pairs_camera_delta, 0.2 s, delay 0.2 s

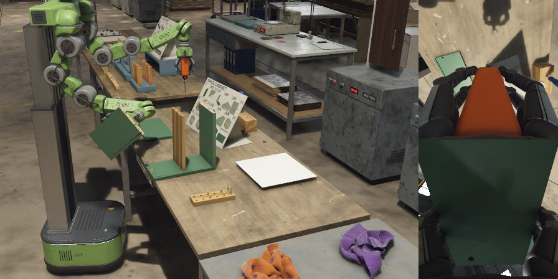R -416 -32 2144, -41 46 -78, 64 76 11, 126, tips 19 -85 139, 18 86 139, -18 86 139, -18 -86 138. L -140 -390 2729, 0 92 39, 100 -4 8, 35, tips 20 24 145, 18 -26 146, -18 -25 146, -18 26 146. Base. Camera 988, 0 -92 -39

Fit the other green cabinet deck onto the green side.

R: position x=-13 y=-32 z=-27 rotation rx=-17.3 ry=-4.1 rz=+3.3 thumb thumb_x=+0 thumb_y=+33 thumb_z=+10 index index_x=+0 index_y=-48 index_z=+11 middle middle_x=+0 middle_y=-51 middle_z=+11 ring ring_x=+0 ring_y=+54 ring_z=+11 | L: position x=+0 y=-1 z=+0 grip=-15 thumb thumb_x=-1 thumb_y=-31 thumb_z=-14 index index_x=-1 index_y=+44 index_z=-23 middle middle_x=-1 middle_y=+43 middle_z=-23 ring ring_x=-1 ring_y=-43 ring_z=-22 | base forward=+0 left=+0 turn_left=+0.0
